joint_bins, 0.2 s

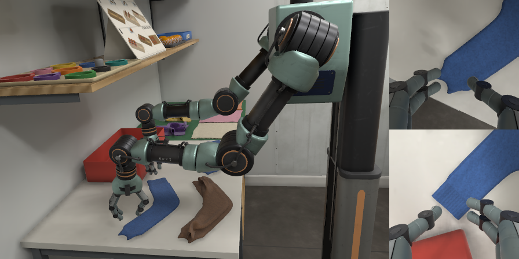R joints 37 -5 53 1 -94 -75, 585 -173 67, -8 8 -99, 22 97 6, 36, tips 0 -27 146, 12 26 147, -12 26 147. L joints 25 -8 71 0 -88 24, 583 145 67, 13 -13 -98, -93 -37 -8, 38, tips 0 28 145, 12 -27 147, -12 -27 147. Torso joints 802. Base. Camera 196 963 630, 18 -93 -32, -98 -16 -7

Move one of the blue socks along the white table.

127 126 125 123 133 102 57 128 130 126 128 128 126 128 127 126 130 127 121 122 130 154 72 128 129 128 128 126 128 128 126 128 128 128 128 128
